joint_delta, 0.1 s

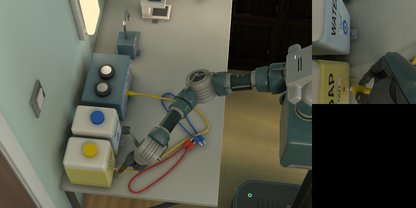R joints 69 5 -75 76 -137 97 10, 633 97 54, 63 37 -68, -23 -75 -62, 4, tips 13 32 124, 16 57 126, 7 45 63, -11 43 56, -22 42 51. Torso joints 631. Base. Camera 333 853 1736, 11 -52 -85, -99 -14 -4

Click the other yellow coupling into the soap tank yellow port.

R520503472489521473500496t504514496i503487495m500500500r500500500l501500500 B500500500
